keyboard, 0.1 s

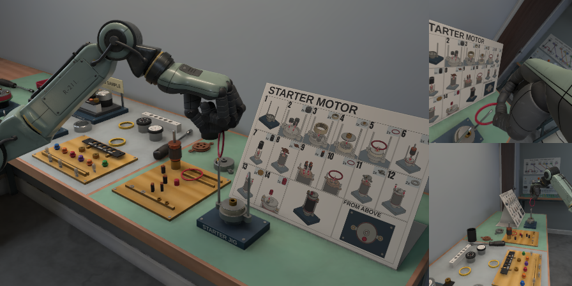R 15 354 804, 31 95 -3, 93 -31 -22, 0, tips 22 49 130, 25 63 131, 8 53 78, -13 51 69. Base. Camera 580, 0 42 91, 100 1 0

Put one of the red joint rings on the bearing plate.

> d1 f2 s1 q4
